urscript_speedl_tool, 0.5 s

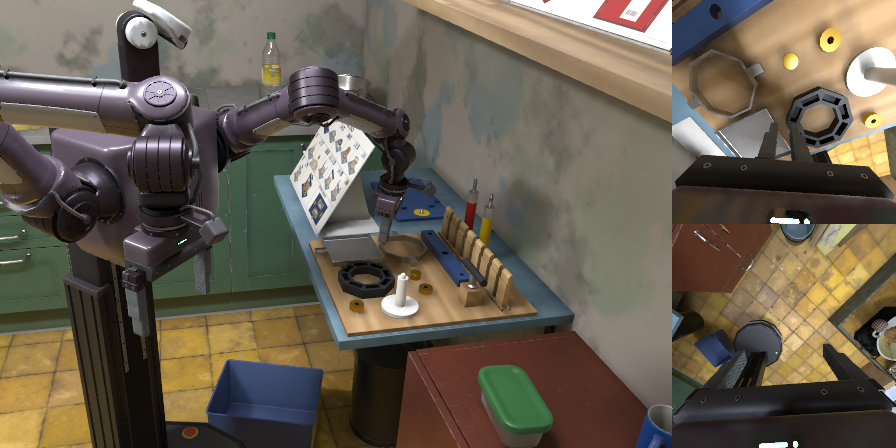R -200 505 721, 0 100 0, -50 0 -87, 110. L 154 728 1370, -8 100 2, -30 0 -95, 16. Base. Camera 842, 2 46 89, 100 -5 0

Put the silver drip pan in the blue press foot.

speedl(in_tool([0.000, 0.001, 0.000, 0.00, 0.00, 0.00]), a=5) # right
rq_move(0) # right
speedl(in_tool([-0.103, -0.004, 0.092, -0.04, 0.15, -0.98]), a=5) # left
rq_move(217) # left
set_base([0.000, 0.000, 0.000])
